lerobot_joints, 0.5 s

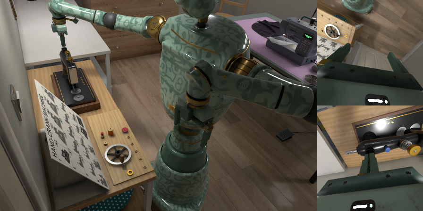R joints 48 75 -13 48 108 -128 20, 350 -734 282, 2 1 -100, 21 98 1, 4. L joints 138 63 -115 131 146 -106 98, 338 258 381, 0 0 -100, 0 100 0, 110. Torso joints 366. Base. Camera 802 599 940, -53 -57 -63, -77 64 7
{"right_j1.pos": 47.5, "right_j2.pos": 74.6, "right_j3.pos": -13.4, "right_j4.pos": 48.1, "right_j5.pos": 108.1, "right_j6.pos": -128.2, "right_j7.pos": 20.4, "right_grip.pos": 3, "left_j1.pos": 137.6, "left_j2.pos": 62.5, "left_j3.pos": -114.9, "left_j4.pos": 131.5, "left_j5.pos": 145.9, "left_j6.pos": -106.5, "left_j7.pos": 98.2, "left_grip.pos": 100, "t1.pos": 366.0, "forward.pos": 0.0, "left.pos": 0.0, "turn_left.pos": 0.0}

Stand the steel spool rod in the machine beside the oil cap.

{"right_j1.pos": 46.2, "right_j2.pos": 74.4, "right_j3.pos": -13.1, "right_j4.pos": 48.1, "right_j5.pos": 107.7, "right_j6.pos": -126.6, "right_j7.pos": 19.5, "right_grip.pos": 0, "left_j1.pos": 137.6, "left_j2.pos": 62.5, "left_j3.pos": -114.9, "left_j4.pos": 131.5, "left_j5.pos": 145.9, "left_j6.pos": -106.5, "left_j7.pos": 98.2, "left_grip.pos": 100, "t1.pos": 366.0, "forward.pos": 0.0, "left.pos": 0.0, "turn_left.pos": 0.0}
